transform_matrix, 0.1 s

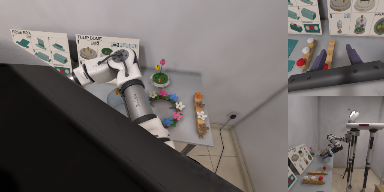R 348 615 185, 68 49 -54, 64 -76 10, 56. Base. Head 34 52. Camera 232 43 636, 51 35 -78, 56 -83 0
matrix: 0.362 0.636 0.681 0.348 0.414 -0.765 0.494 0.615 0.835 0.103 -0.540 0.185; gripper: 0.056
base: 0.000 0.000 0.000
head: 0.599 0.901

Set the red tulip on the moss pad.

matrix: 0.350 0.656 0.669 0.309 0.413 -0.749 0.518 0.638 0.841 0.095 -0.532 0.165
